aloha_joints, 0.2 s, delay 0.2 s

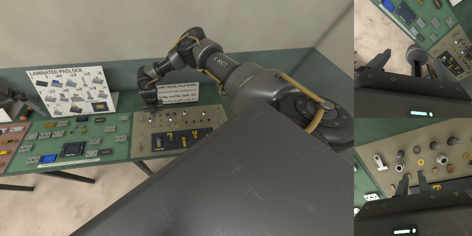R joints 83 18 -120 81 -57 -1 3, 542 -189 77, -1 0 -100, -49 -87 0, 25. L joints 124 25 -121 96 -72 29 158, 550 228 406, 0 0 -100, 0 -100 0, 110. Torso joints 916. Head -36 58. Camera 107 -40 745, 43 -31 -85, -58 -81 0
[2.160, 0.431, -2.108, 1.678, -1.249, 0.499, 2.753, 1.00, 1.455, 0.316, -2.103, 1.407, -0.995, -0.016, 0.052, 0.22, 0.916, -0.624, 1.007]

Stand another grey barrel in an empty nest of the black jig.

[2.160, 0.432, -2.108, 1.679, -1.248, 0.498, 2.754, 1.00, 1.438, 0.224, -2.127, 1.134, -0.982, 0.113, -0.080, 0.22, 0.917, -0.622, 1.007]
